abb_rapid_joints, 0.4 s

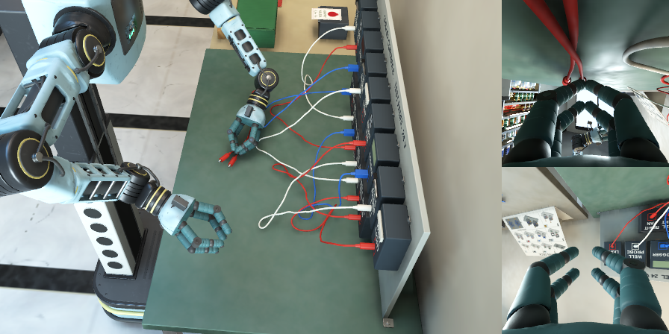R joints 22 99 -90 136 -46 -71 45, 353 -421 226, 87 -32 -37, 35 94 0, 18, tips 19 -17 131, 19 17 131, -19 17 131, -19 -17 131. L joints 39 27 -85 63 -52 55 -23, 350 9 35, -32 -79 -53, 93 -37 0, 0, tips 18 7 131, 19 -7 132, -19 -8 131, -19 7 131. Torso joints 900. Base. Camera 465 -967 1112, -5 64 -76, 100 8 0
T_ROB_R: MoveAbsJ [21.7,98.6,-90.3,136.0,-45.6,-70.5,45.0], vmax, fine, tool0;
T_ROB_R: g_MoveTo 17.8;
T_ROB_R: Set_thumb [18.6,-16.7,130.9];
T_ROB_R: Set_index [18.6,17.3,131.1];
T_ROB_R: Set_middle [-18.6,17.0,131.1];
T_ROB_R: Set_ring [-18.6,-17.0,131.2];
T_ROB_L: MoveAbsJ [39.4,27.0,-85.1,62.5,-52.3,54.7,-23.3], vmax, fine, tool0;
T_ROB_L: g_MoveTo 0.0;
T_ROB_L: Set_thumb [18.2,6.6,131.5];
T_ROB_L: Set_index [18.6,-7.1,131.7];
T_ROB_L: Set_middle [-18.6,-7.5,131.4];
T_ROB_L: Set_ring [-18.6,6.5,131.5];
Set_torso [899.9];
Set_base [0.0,0.0,0.0];

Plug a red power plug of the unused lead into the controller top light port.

T_ROB_R: MoveAbsJ [21.8,98.5,-90.2,135.9,-45.5,-70.4,44.9], vmax, fine, tool0;
T_ROB_R: g_MoveTo 18.4;
T_ROB_R: Set_index [18.6,17.4,131.1];
T_ROB_R: Set_middle [-18.6,16.3,131.2];
T_ROB_R: Set_ring [-18.6,-17.1,131.1];
T_ROB_L: MoveAbsJ [38.8,25.5,-84.9,59.7,-52.2,55.1,-24.8], vmax, fine, tool0;
T_ROB_L: Set_thumb [18.2,-1.1,127.4];
T_ROB_L: Set_index [18.6,4.0,126.7];
T_ROB_L: Set_middle [-18.6,2.8,126.4];
T_ROB_L: Set_ring [-18.6,-4.9,126.1];
Set_base [-0.1,0.0,0.0];
